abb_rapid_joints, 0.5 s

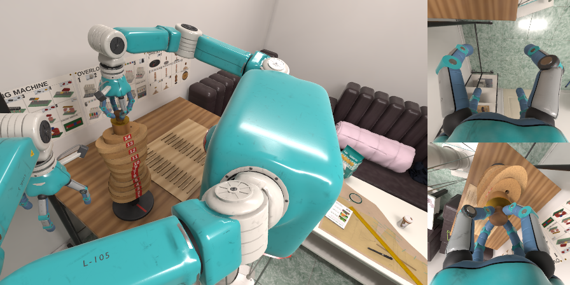R joints 95 27 -67 81 96 -97 106, 457 -23 488, 0 1 -100, 85 -53 -1, 23, tips 0 -18 122, 18 0 122, 0 18 122, -18 0 122. L joints 73 66 -64 110 -88 91 -91, 434 265 417, 2 0 -100, -88 -48 -2, 107, tips 0 60 123, 60 0 123, 0 -60 123, -61 0 123. Torso joints 628. Base. Camera 58 477 917, 13 -75 -65, -95 -28 13
T_ROB_R: MoveAbsJ [94.6,27.0,-66.8,81.1,96.4,-97.4,106.2], vmax, fine, tool0;
T_ROB_R: g_MoveTo 23.0;
T_ROB_R: Set_thumb [0.0,-18.2,121.6];
T_ROB_R: Set_index [18.0,0.0,122.1];
T_ROB_R: Set_middle [0.0,18.1,122.2];
T_ROB_R: Set_ring [-18.4,0.0,121.8];
T_ROB_L: MoveAbsJ [73.4,65.5,-64.1,110.2,-88.0,90.6,-91.5], vmax, fine, tool0;
T_ROB_L: g_MoveTo 106.9;
T_ROB_L: Set_thumb [0.0,59.9,123.1];
T_ROB_L: Set_index [60.1,0.0,123.3];
T_ROB_L: Set_middle [0.0,-60.4,123.3];
T_ROB_L: Set_ring [-60.5,0.0,123.3];
Set_torso [627.6];
Set_base [0.0,0.0,0.0];

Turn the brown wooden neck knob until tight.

T_ROB_R: MoveAbsJ [94.1,27.1,-67.5,81.3,96.4,-96.6,89.4], vmax, fine, tool0;
T_ROB_R: g_MoveTo 8.4;
T_ROB_R: Set_thumb [0.0,13.4,97.1];
T_ROB_R: Set_index [-23.9,0.0,82.5];
T_ROB_R: Set_middle [0.0,-24.9,81.6];
T_ROB_R: Set_ring [23.4,0.0,83.3];
T_ROB_L: MoveAbsJ [73.4,65.4,-64.1,110.0,-88.0,90.7,-91.6], vmax, fine, tool0;
T_ROB_L: Set_thumb [0.0,60.1,123.0];
T_ROB_L: Set_index [59.8,0.0,123.3];
T_ROB_L: Set_middle [0.0,-60.6,123.3];
T_ROB_L: Set_ring [-60.3,0.0,123.4];
Set_base [0.0,-0.1,0.0];
